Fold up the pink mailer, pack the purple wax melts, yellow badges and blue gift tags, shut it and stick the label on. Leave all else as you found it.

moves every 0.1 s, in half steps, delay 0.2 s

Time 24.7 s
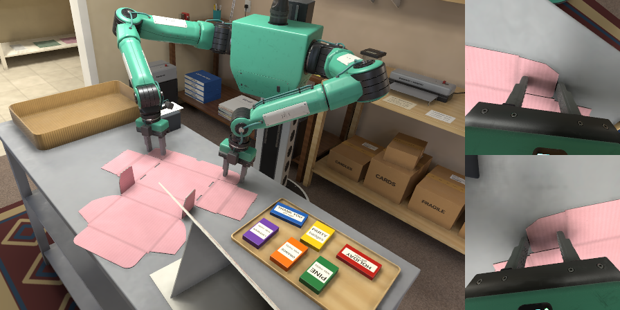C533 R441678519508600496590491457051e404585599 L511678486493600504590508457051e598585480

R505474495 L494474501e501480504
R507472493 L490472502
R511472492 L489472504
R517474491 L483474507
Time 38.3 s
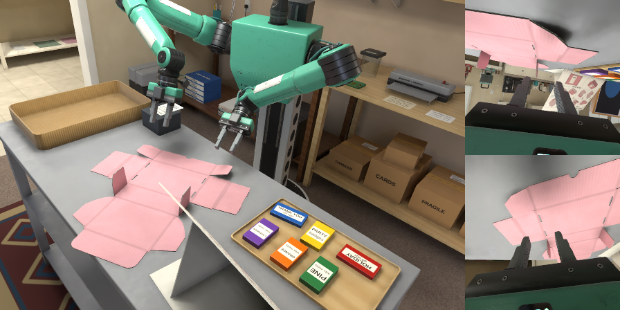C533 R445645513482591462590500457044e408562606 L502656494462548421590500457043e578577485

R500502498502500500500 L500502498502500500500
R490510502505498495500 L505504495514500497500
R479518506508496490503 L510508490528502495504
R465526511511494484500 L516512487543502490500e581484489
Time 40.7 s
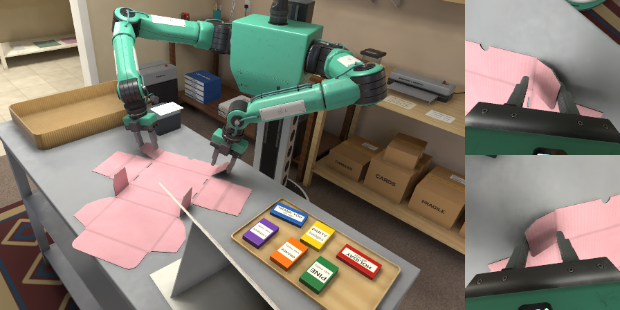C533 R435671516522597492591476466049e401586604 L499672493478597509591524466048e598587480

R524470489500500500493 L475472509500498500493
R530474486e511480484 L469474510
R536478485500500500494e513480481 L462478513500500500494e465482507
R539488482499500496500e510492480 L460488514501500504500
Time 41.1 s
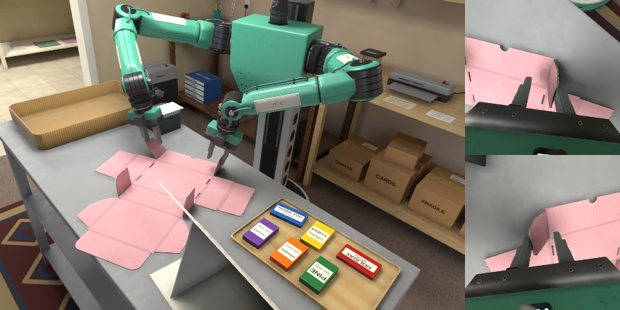C533 R441664514522597492591476466039e403582602 L494665495477597509591524466039e593584480

R539502482499500492494e507504482 L460500514503500507494
R539518482496500491500e503514485 L459516512504500509500
R538528485496500491497e503520483 L461528511504500509497
R528536489496500491500e501524486 L469538510504500509500
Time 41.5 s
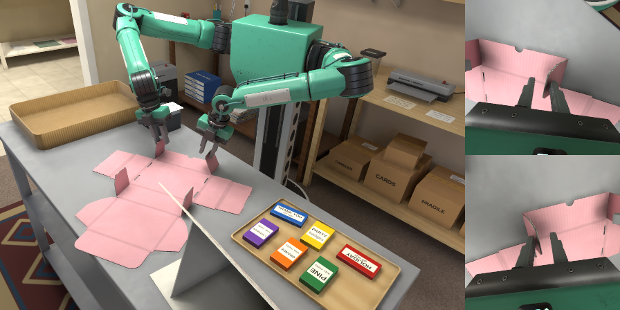C533 R449663511526596491590473466027e405581599 L486664498474596510590528467027e588584481

R521542490496500491500 L477542508503500507500
R515540491 L485540505
R511534494 L490534502500500502500
R506526497 L494526499
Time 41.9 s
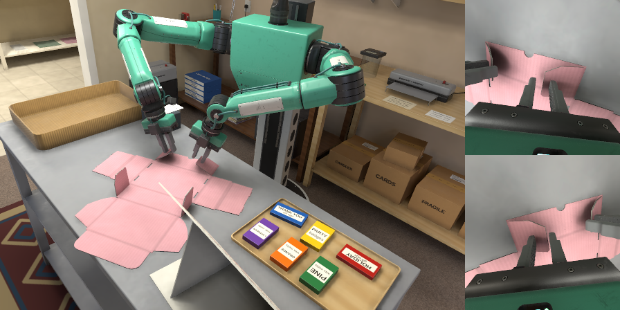C533 R455672509532594488588466467024e405587595 L479672500469594512588534467024e583591481

R502516498
R496488499 L504490497
R488462502502500502506 L509466494500500498506
R479438506504500509500 L522440490497500493500e515456503
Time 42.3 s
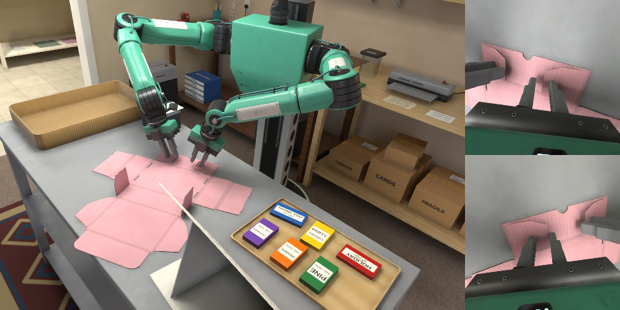C533 R456675509532594488588466467024e405589594 L479675501468594512588534467024e582593481

R471428509505500517510 L530428486489500486504e510432510
R469442508498502521500 L528448489470496491500
R468460504488502523505e501450528 L523472492449492501505
R468470504482502524500e501454528 L519482494438492507500
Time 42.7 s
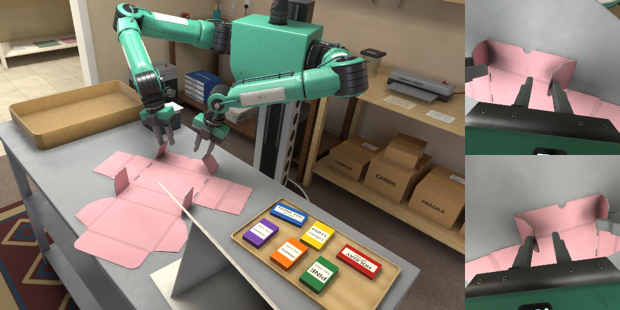C533 R451661510524597490590474466034e405581597 L484662498474596505590526466034e585584482

R470470502482504524504e501460528 L519484494437492510504
R470470502482504524500e501464528 L521486494437492510500
R472470501482504522500e501466528 L521486492437492510500e445470531
R472470501482502522500e503468528 L520490496437492510500
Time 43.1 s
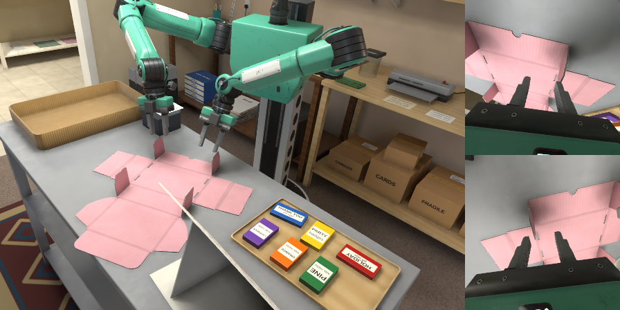C533 R444652512504597475593488466043e406570605 L489657498470585456592513462043e578563490

R472472501484502523500e497486527 L520494500439492509500
R476476500487504519500e492500524 L516500501449494508500e432526517
R482484499490502512500e491506518 L511504502462496505500e453546501
R491492498495500507500e496504509 L508506499480496504500e477534496
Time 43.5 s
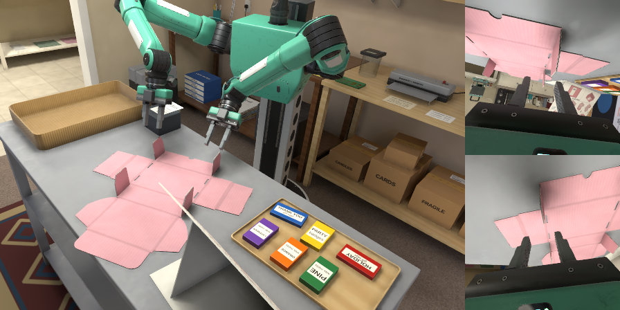C533 R438646513488592463594498465043e405566611 L493655498468556423593502463043e563564495

L504504499
hold
hold
L501516496
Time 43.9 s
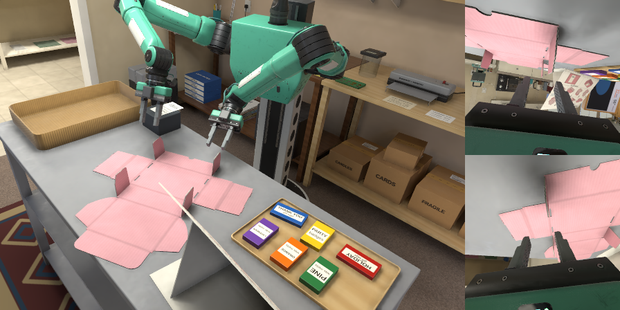C533 R437645513485591461594500465043e404567612 L495656498469548418594500465043e560568495

L503530493502500500494
L504544491e504552479
L504554489500500500493e507566472
L504550489e503554481
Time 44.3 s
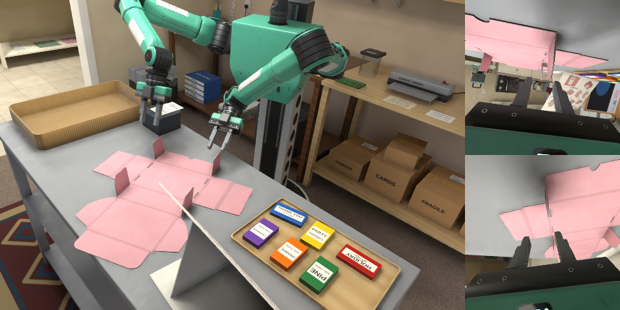C533 R437645513486591461594500465043e404567612 L495660498469548418594500465037e560570494

L503534493500500500470e506540487
L504518497e505524493
Le505510495
hold
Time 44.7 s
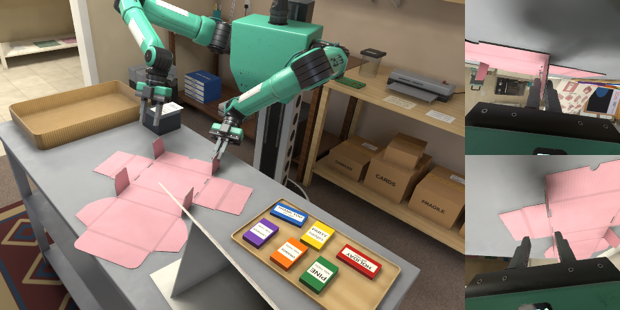C533 R437645513486591461594500465043e404567612 L496668497469548418594500465002e561583489

L499504496502500500500
R500500498498502500500 L499498494509500496500
R500494498496502503500 L499490492519500492500
R502488498493500503500 L500482490532500488500e553464488
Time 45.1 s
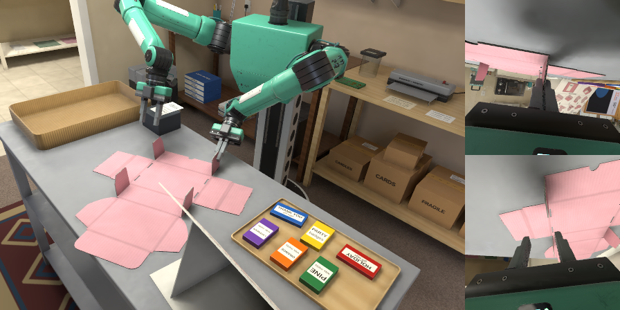C533 R437644513485591461594500465043e404567612 L496668496469549419594500465002e562583489

R502484498491500504500 L504474491542500484500e563456490
R500482498489500504500 L507474495545500481500e567462490
R502482498489502504500 L508478499545500481500e561472491
R506484499491502504500 L511482502545500481500e553480492
